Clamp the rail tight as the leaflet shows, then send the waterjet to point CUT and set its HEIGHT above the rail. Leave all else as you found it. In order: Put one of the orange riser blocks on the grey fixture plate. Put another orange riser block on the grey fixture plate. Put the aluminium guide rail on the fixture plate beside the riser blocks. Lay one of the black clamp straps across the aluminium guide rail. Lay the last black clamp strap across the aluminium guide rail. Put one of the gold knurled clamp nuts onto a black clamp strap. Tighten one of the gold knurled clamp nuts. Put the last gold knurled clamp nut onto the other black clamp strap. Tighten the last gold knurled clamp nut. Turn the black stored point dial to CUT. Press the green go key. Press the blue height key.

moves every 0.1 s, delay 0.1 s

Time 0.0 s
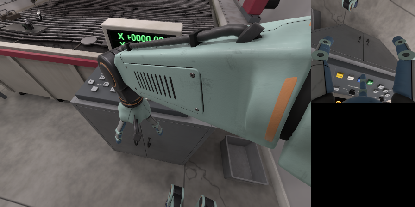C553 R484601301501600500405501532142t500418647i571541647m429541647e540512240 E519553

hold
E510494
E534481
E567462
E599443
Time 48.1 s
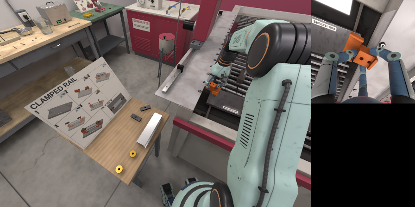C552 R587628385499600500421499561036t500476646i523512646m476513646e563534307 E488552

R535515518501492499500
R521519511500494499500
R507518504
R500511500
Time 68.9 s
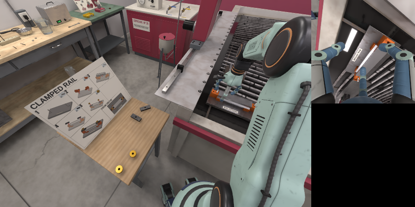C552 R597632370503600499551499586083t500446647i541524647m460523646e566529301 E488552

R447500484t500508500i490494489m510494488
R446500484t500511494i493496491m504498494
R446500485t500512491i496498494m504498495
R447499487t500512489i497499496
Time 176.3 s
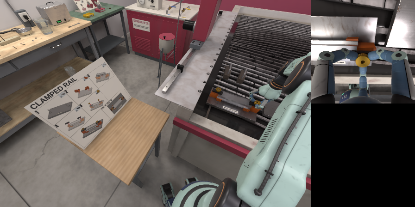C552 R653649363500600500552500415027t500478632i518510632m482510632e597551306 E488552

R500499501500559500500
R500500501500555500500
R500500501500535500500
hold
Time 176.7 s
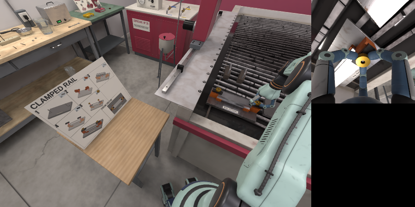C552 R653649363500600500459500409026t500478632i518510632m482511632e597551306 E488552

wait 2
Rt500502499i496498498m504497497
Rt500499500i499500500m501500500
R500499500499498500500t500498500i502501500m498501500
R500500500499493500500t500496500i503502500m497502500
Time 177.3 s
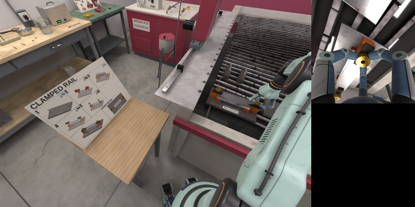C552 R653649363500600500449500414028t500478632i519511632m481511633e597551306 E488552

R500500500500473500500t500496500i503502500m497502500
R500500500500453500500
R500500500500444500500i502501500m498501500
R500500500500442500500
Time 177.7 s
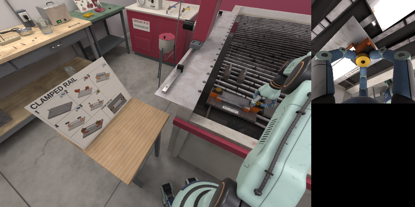C552 R653648363500600500496500400036t500473632i522513633m478513633e597551306 E488552

R500500500500442500500
R500500500501441500500
R500500500501442500500
R500500500500442500500
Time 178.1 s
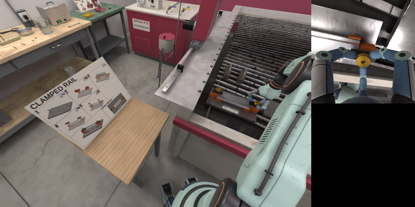C552 R653648363500600500574500433037t500473632i523513632m477513633e597551306 E488552

R500500500500442500500
R500500500500442500500
R500500500500441499500
R500500500500442500500
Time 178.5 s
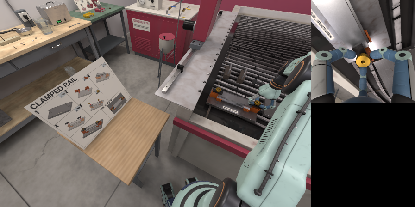C552 R653648363500600500599500515037t500473632i523513632m477513633e597551306 E488552

R500500500500442500500
R501500500500442500500
R500500500500442500500
R500500500500442500500
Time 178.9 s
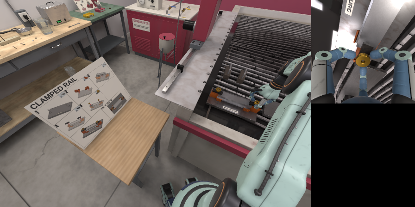C552 R653648363500600500552500586037t500473632i523513632m477513633e597551306 E488552

R500500500500441500500
R500500500500442499500
R500500500500442499500
R500500500500442500500
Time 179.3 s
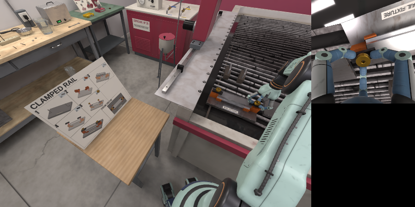C552 R653648363500600500467500594037t500473632i523513632m477513633e597551306 E488552

R500500500500442500500
R500500500500446500500
R500500500500466500500
hold
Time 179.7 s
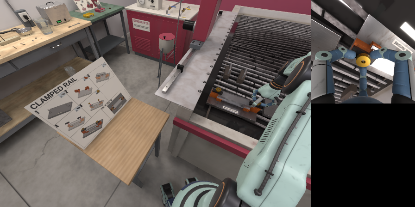C552 R653648363500600500409500541037t500473632i523513632m477513633e597551306 E488552

R500500500
hold
Rt500506500i496498500m505497499
hold
Ri496498500m504497500
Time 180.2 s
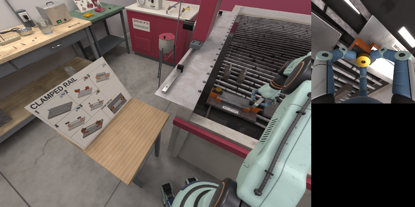C552 R653648363500600500407500537033t500476632i522512632m479512633e597551306 E488552

R500500500500502500500t500500501i496498500m504498500
R500500500500506500500t500499500i498499499m502499499
R500500500500526500500t500504497i492496495m508495495
R500500500500547500500t500509494i487493491m513492491
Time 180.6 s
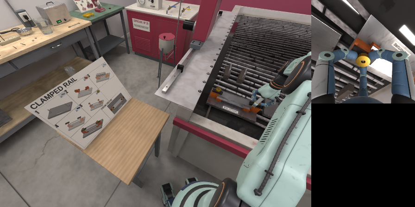C552 R653648363500600500411500546029t500477633i519511633m482511633e597551306 E488552

R500500500500557500500t500510494i485492490m514491490
R500500500500558500500i486493491
R500499500500558500500
R500499500500558501500
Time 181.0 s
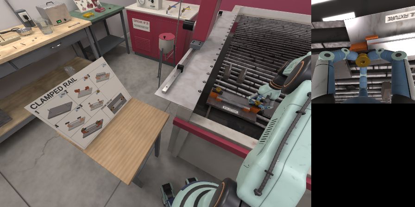C552 R653649363500600500474500597025t500479631i518509631m483510632e597551306 E488552

R500499500500559501500
R500499500500558500500i487494492
R500499500500558500500
R500499500500559500500
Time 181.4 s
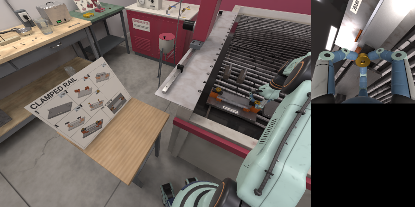C552 R653649363500600500558500581025t500479631i518509631m483510632e597551306 E488552

R500499500500559500500
R500499500500558500500
R499499500500558500500
R499499500500559500500m512491491
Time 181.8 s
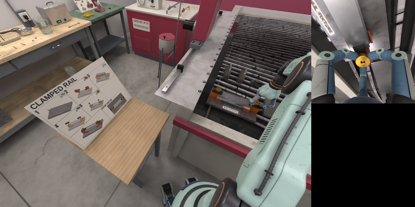C552 R653649363500600500600500507025t500479631i518509631m483510632e597551306 E488552

R500499500500559500500
R500499500501559500500
R500499501500558500500
R500499501500558500500
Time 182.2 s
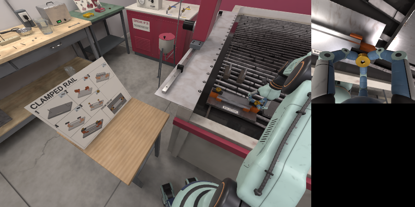C552 R653649363500600500568500427026t500479631i519509632m483511632e597551306 E488552

R500499501500558500500
R500499501500559500500i485497492m510488491
R500500500500559500500m509484491
R499499500500555500500i484503492m507481490
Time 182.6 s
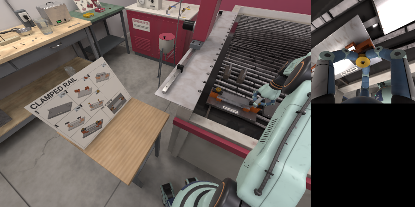C552 R653649363500600500499500400026t500479631i520504631m486516631e597551306 E488552

R499500500500535500500
R499500501500513500500i484504493m506480490
hold
R499500501499501500500i484506494m506479490
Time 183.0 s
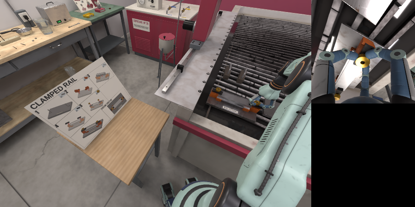C552 R653649363500600501450500414025t500479631i519504630m486516631e597551306 E488552

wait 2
Rt500507496i488502495m506485492
Rt500502499i496501499m503495498
Rt500499500i501500500m499500500
Rt500497500i502502500m497501500
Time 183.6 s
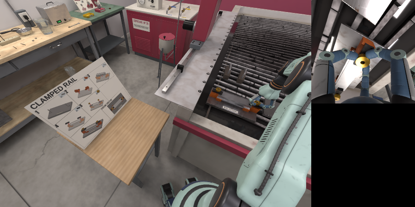C552 R653649363500600500449500414026t500479631i520504631m486517631e597551306 E488552

Rt500495500i503503500m495501500
Rt500491501i507508501m491501501
Rt500494501i507509501m490499501
Rt500497501i504509501m493498501
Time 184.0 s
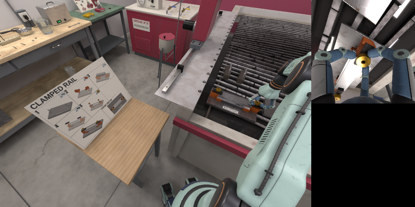C552 R653649363500600500449500414038t500472632i525508632m480518632e597551306 E488552

Ri500505500m496497500
Ri498502500m499498500
hold
hold
R500492500500498500500
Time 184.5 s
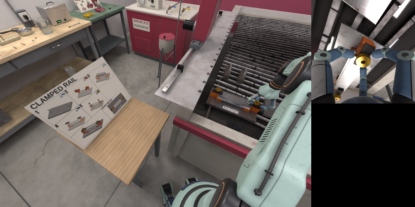C552 R653649363500600500449500414044t500470632i526515632m474515632e597551306 E488552

R500482500500493500500
R497472497500482500500
R494466493500471500500
R491468489500459500500
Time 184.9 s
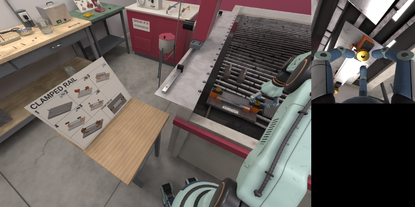C552 R652642363500600500461500408043t500470632i526515632m475515632e596548304 E488552

R488476486500451500500
R486483484500448500500
R486486484500446500500
R486488484499446500500
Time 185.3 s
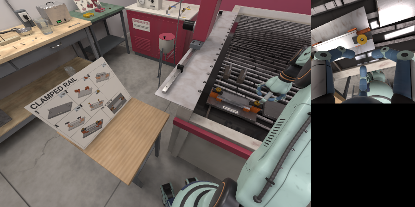C552 R647631357500600500529500404043t500470632i526515632m475515632e590537299 E488552

R486490484499447500500
R485492484500447500500
R485492483500447500500
R486492483499446500500
